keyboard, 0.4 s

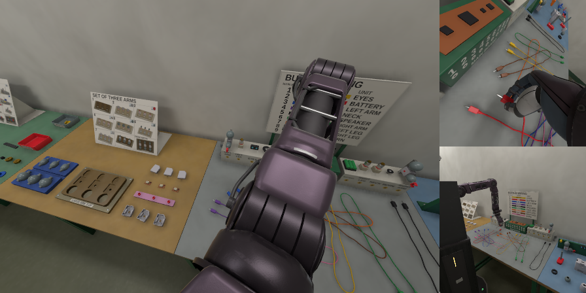R 265 613 379, -26 95 15, 89 30 -35, 7, tips 12 29 104, 20 48 105, 6 49 105, -8 34 49, -18 33 44. Base. Head -60 46. Camera 711, 0 72 69, 100 0 0

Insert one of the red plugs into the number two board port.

> d22 f29 s1 i1 e1 j3 x7
